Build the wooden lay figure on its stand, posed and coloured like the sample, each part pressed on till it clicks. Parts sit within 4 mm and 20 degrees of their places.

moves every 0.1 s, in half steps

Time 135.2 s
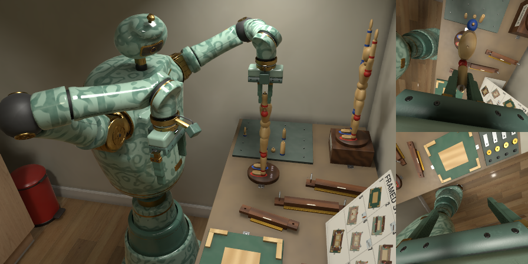C533 R474642425501600501461501408110e404584402 L547648516500600501596500474019e540605588

L502518502
L502522502
L500518502
L500516502
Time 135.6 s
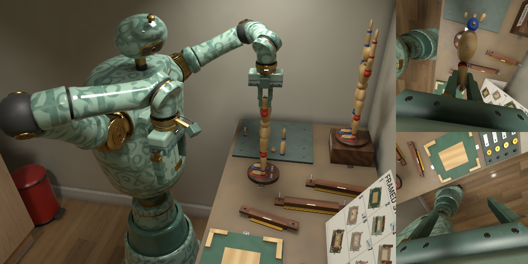C533 R474642425501600501461501408110e404584402 L547652517500600501596500474019e541607588

L500518502
L500516500
L500516500
L502510502
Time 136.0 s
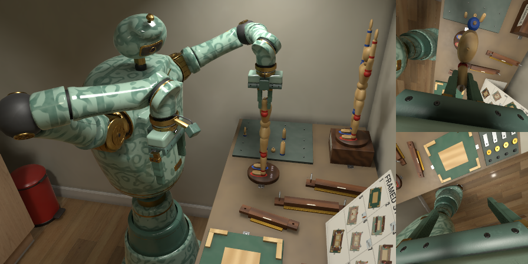C533 R474642425501600501461501408110e404584402 L547653517501600501596500474019e541608588

L502502502
hold
hold
hold
R500500498498502500500 L500500500500500500500
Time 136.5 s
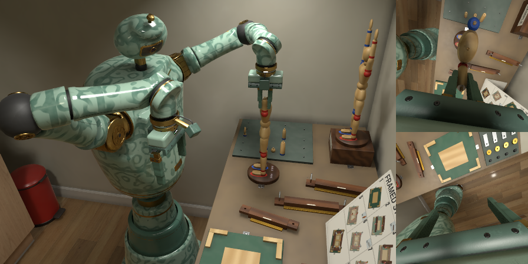C533 R474642425501600501461501408110e404584402 L547653517500600501596500474019e541608588

hold
R500500500500500500500
hold
L500500500500500500517
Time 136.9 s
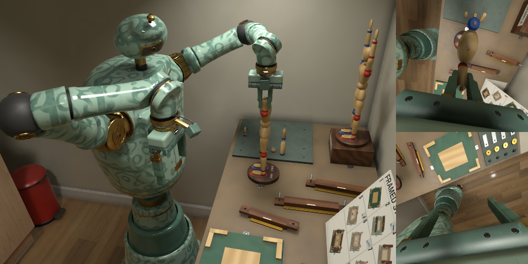C533 R474642425501600500461501408110e404584402 L547653517500600501596500474021e541608588

hold
hold
hold
L498488502
L500466502
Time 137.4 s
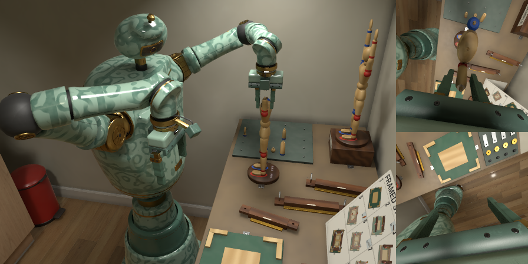C533 R474642425501600500461501408110e404584402 L547653517500600501596500474036e541608588

L501448504
L507448511
L517464527
L535488553
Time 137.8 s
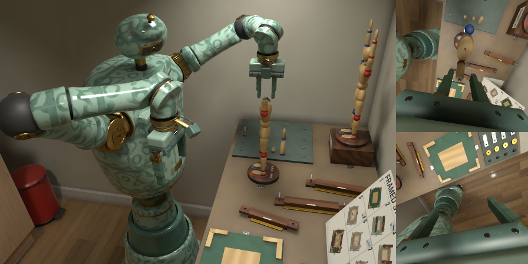C533 R474642425501600500461501408110e404584402 L549643519500600501596500474036e539603590

L550510578
L558526589
R500498502 L558538589500502500500
L557550585
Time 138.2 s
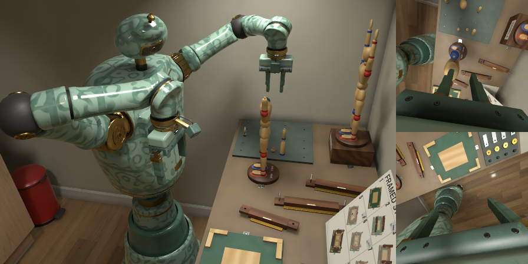C533 R474642425501600500461501408110e404584402 L560648536499600500596501473036e536607603

L552564578
L544580565500500498500
L535594551
L525604536
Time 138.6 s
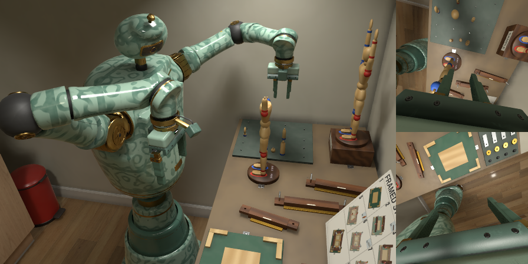C533 R474642425501600500461501408110e404584402 L569661549500600500596500473036e534616612

L519608523
L514612518
L511612520
L511612522
